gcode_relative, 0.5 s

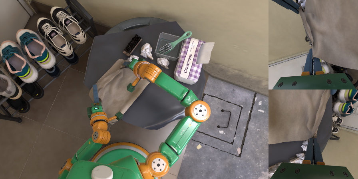R 477 -251 516, 55 20 -81, 69 44 58, 2. L 441 -85 501, 91 -20 -37, -35 13 -93, 2. Camera 165 -143 1475, 20 -9 -98, -42 -91 0

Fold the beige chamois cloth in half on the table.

T1 G91 G1 X17.0 Y9.8 Z-20.3 A0.1 B-0.4 C-0.2 S0.0
T2 G91 G1 X13.1 Y9.5 Z-17.8 A-1.8 B1.5 C7.1 S0.0
